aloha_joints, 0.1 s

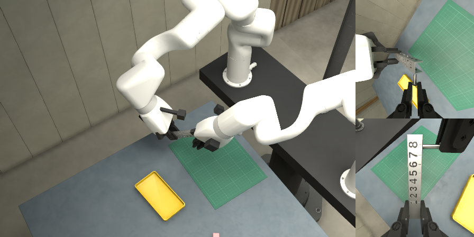R joints 41 20 -39 96 37 88 -133, 531 -157 108, -30 40 -87, 80 60 0, 20. L joints 62 1 -25 118 20 35 -119, 504 -39 160, 26 -43 -86, -54 67 -50, 9. Camera 997 572 1451, -32 -47 -83, -79 61 -4
[1.083, 0.015, -0.436, 2.055, 0.349, 0.602, -2.071, 0.10, 0.711, 0.354, -0.674, 1.682, 0.638, 1.532, -2.319, 0.22]

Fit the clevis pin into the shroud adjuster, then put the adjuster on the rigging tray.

[1.086, 0.012, -0.432, 2.059, 0.343, 0.599, -2.061, 0.00, 0.710, 0.355, -0.673, 1.680, 0.639, 1.533, -2.319, 0.00]
